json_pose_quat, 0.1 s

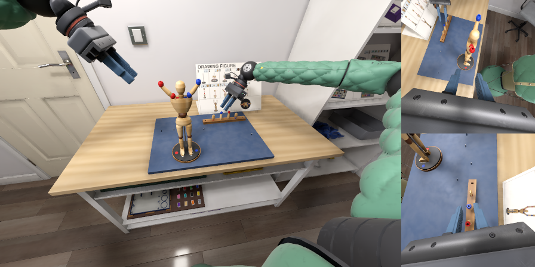R 741 -342 111, -7 57 -82, 99 12 0, 26. L 584 46 358, -8 -57 -82, -99 13 0, 35. Camera 142 -26 487, 73 -22 -65, -29 -96 0
{"right": {"position": [0.741, -0.342, 0.111], "rotation": [0.227, -0.632, -0.714, -0.200], "gripper": 0.026}, "left": {"position": [0.584, 0.046, 0.358], "rotation": [0.228, 0.629, -0.716, 0.199], "gripper": 0.035}}

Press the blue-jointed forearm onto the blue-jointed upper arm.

{"right": {"rotation": [0.227, -0.632, -0.713, -0.200]}}
